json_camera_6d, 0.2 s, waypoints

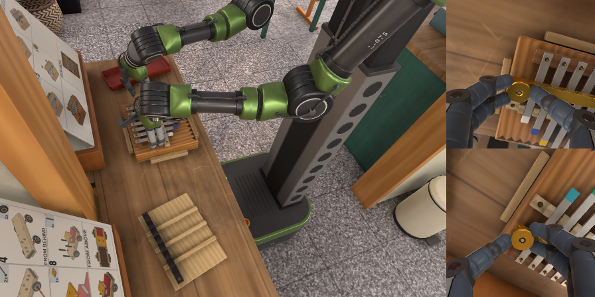R -281 -176 982, -10 58 81, 86 45 -22, 19, tips 0 -18 145, 12 19 147, -12 17 146. L -211 -31 886, -11 58 81, -50 -73 46, 19, tips 0 19 144, 12 -17 146, -12 -18 146. Base. Camera 808, 12 -58 -81
{"right": {"position": [-0.281, -0.176, 0.982], "rotation": [0.494, -0.674, 0.548, 0.863, 0.454, -0.220], "gripper": 0.019, "thumb": [0.000, -0.018, 0.145], "index": [0.012, 0.019, 0.147], "middle": [-0.012, 0.017, 0.146]}, "left": {"position": [-0.211, -0.031, 0.886], "rotation": [-0.857, 0.358, -0.371, -0.504, -0.730, 0.461], "gripper": 0.019, "thumb": [0.000, 0.019, 0.144], "index": [0.012, -0.017, 0.146], "middle": [-0.012, -0.018, 0.146]}, "base": [0.000, 0.000, 0.000]}

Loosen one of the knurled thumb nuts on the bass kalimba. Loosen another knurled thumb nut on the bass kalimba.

{"right": {"position": [-0.280, -0.176, 0.981], "rotation": [-0.021, -0.813, 0.582, 0.993, 0.052, 0.108], "gripper": 0.004, "thumb": [0.000, -0.005, 0.140], "index": [0.012, 0.008, 0.143], "middle": [-0.012, 0.008, 0.143]}, "left": {"position": [-0.211, -0.030, 0.886], "rotation": [-0.475, 0.682, -0.556, -0.872, -0.449, 0.194], "gripper": 0.004, "thumb": [0.000, 0.008, 0.141], "index": [0.012, -0.008, 0.144], "middle": [-0.012, -0.008, 0.143]}, "base": [0.000, 0.000, 0.000]}
